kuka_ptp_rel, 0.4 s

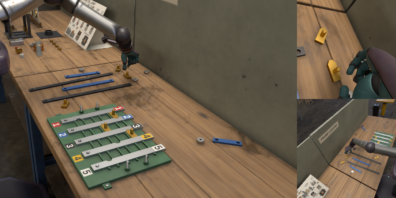R joints -18 77 -48 64 99 57 -97, 722 32 61, 0 -1 -100, 74 67 0, 12, tips 18 27 106, 18 66 108, 6 43 74, -10 40 66, -22 39 60. Torso joints 769. Base. Camera -24 -1387 702, 47 76 -45, 86 -51 5

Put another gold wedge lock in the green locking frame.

PTP_REL {A1 0.50, A2 1.97, A3 0.94, A4 -4.52, A5 -1.07, A6 -0.80, A7 1.93}
GRIP(12.4)
